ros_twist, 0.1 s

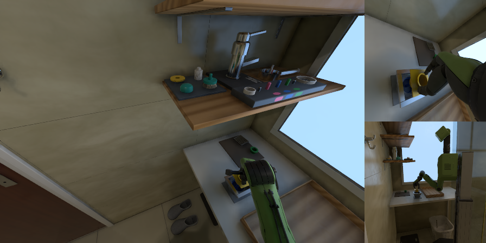R 413 -280 130, -8 -15 -98, 94 -35 -2, 26, tips 16 17 124, 15 72 125, 7 44 67, -10 41 60. Base. Camera 135 0 680, 78 1 -63, 1 -100 0

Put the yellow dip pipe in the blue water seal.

twist: {linear: {x: 0.000, y: 0.007, z: -0.062}, angular: {x: 0.00, y: 0.00, z: 0.17}}
gripper: {position: 0.010}
thumb: {thumb_x: 0.000, thumb_y: 0.000, thumb_z: 0.000}
index: {index_x: 0.000, index_y: 0.000, index_z: 0.000}
middle: {middle_x: 0.000, middle_y: 0.000, middle_z: 0.000}
ring: {ring_x: 0.000, ring_y: 0.000, ring_z: 0.000}
cmd_vel: {linear: {x: 0.000, y: 0.000}, angular: {z: 0.00}}
